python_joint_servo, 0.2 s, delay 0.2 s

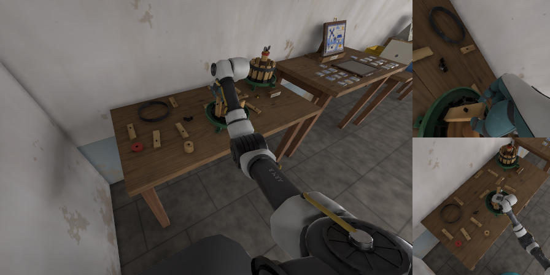R joints 59 19 64 17 -80 -30, 683 -407 202, 10 -24 -97, 96 29 2, 15, tips 15 26 124, 15 68 125, 7 45 63, -10 43 56, -22 42 51. Torso joints 311. Base. Head -26 43. Camera 97 -41 632, 61 -32 -72, -44 -90 3
arm.servo_j([1.037, 0.329, 1.115, 0.303, -1.396, -0.529])
arm.gripper.move(0.015)
arm.move_thumb(0.015, 0.026, 0.124)
arm.move_index(0.015, 0.068, 0.125)
arm.move_middle(0.007, 0.045, 0.063)
arm.move_ring(-0.010, 0.043, 0.056)
arm.move_little(-0.022, 0.042, 0.051)
torso.move(0.311)
base.move(0.000, 0.000, 0.000)
head.move(-0.453, 0.751)

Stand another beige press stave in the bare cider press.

arm.servo_j([1.020, 0.327, 1.110, 0.301, -1.375, -0.526])
arm.gripper.move(0.000)
arm.move_thumb(0.016, 0.037, 0.122)
arm.move_index(0.016, 0.056, 0.123)
arm.move_ring(-0.010, 0.042, 0.056)
head.move(-0.452, 0.752)
